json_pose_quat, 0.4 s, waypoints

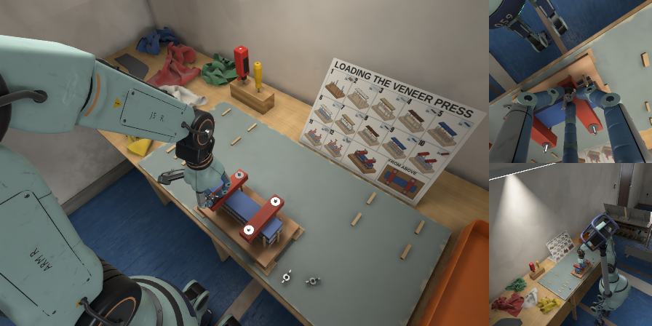R 278 55 151, 0 0 -100, 90 44 0, 21, tips 0 -20 147, 15 9 146, -16 9 146. Base. Camera 91 -270 741, 43 43 -79, 64 -76 -7
{"arm": {"position": [0.278, 0.055, 0.151], "rotation": [0.001, -0.530, -0.848, 0.000], "gripper": 0.021, "thumb": [0.000, -0.020, 0.147], "index": [0.015, 0.009, 0.146], "middle": [-0.016, 0.009, 0.146]}, "base": [0.000, 0.000, 0.000]}

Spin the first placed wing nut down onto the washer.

{"arm": {"position": [0.283, 0.056, 0.156], "gripper": 0.044, "thumb": [0.000, -0.030, 0.147], "index": [0.026, 0.015, 0.146], "middle": [-0.026, 0.015, 0.146]}}
